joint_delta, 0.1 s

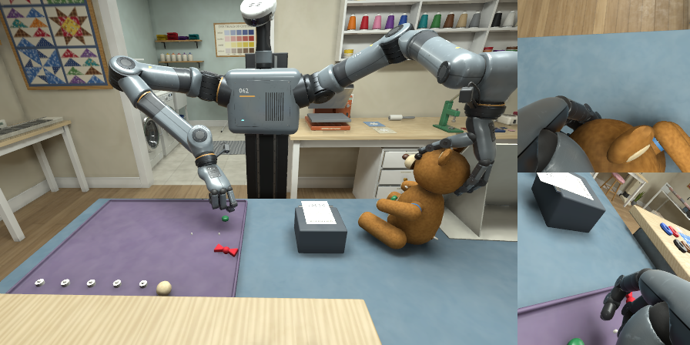R joints 91 74 -120 134 24 -33 76, 469 -90 53, 3 -4 -100, 77 64 0, 19, tips 17 22 107, 26 71 109, 6 44 75, -13 40 67. L joints -52 133 39 80 126 -77 51, 509 472 219, -41 -44 -80, -53 -59 60, 96, tips 18 14 121, 29 -105 123, 6 -107 124, -17 -97 121. Torso joints 628. Base. Camera 1102 101 469, -90 -11 -42, -11 99 -2

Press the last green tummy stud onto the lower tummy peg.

R499504496488518540484499t500500500i500499500m500501500r500500500 L491505504486509497490493t500454501i496540502m500527500r502508501 B500500500
